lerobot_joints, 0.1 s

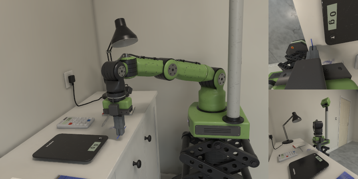R joints -50 66 1 23 -16 91 -22, 365 449 39, 0 0 -100, 100 -2 0, 2. Torso joints 53. Camera 94 1162 394, 27 -93 -26, -96 -25 -8
{"j1.pos": -50.2, "j2.pos": 66.4, "j3.pos": 0.5, "j4.pos": 22.6, "j5.pos": -16.4, "j6.pos": 90.8, "j7.pos": -22.0, "grip.pos": 2, "t1.pos": 52.9}

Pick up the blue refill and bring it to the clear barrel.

{"j1.pos": -50.0, "j2.pos": 65.0, "j3.pos": 0.1, "j4.pos": 25.3, "j5.pos": -18.2, "j6.pos": 89.4, "j7.pos": -20.6, "grip.pos": 0, "t1.pos": 52.9}
